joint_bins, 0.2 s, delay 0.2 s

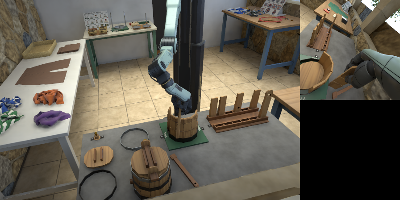R joints -21 41 57 35 -91 -86, 637 341 270, 8 -1 -100, -32 95 -4, 5, tips 19 42 148, 33 64 150, 7 66 150, -13 52 67. Torso joints 830. Base. Camera 1407 756 935, -65 -52 -56, -58 81 -8

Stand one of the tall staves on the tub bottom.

139 137 102 123 114 88 0 128 128 128 128 128 128 128 128 128 128 128 128 128 128 128 128
